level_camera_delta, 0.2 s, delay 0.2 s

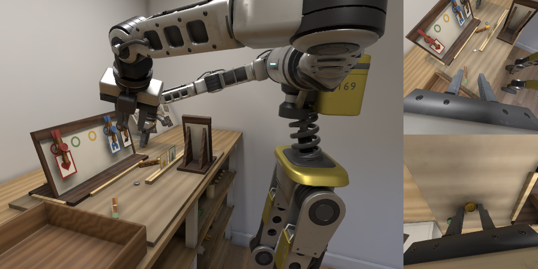R -265 371 1133, -24 97 4, -16 0 -99, 34. L -156 132 553, -22 79 57, 97 23 6, 35. Base. Camera 406, 1 27 96, 100 -2 0

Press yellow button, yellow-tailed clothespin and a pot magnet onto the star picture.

R499503500500500500500 L500500500 B500500500
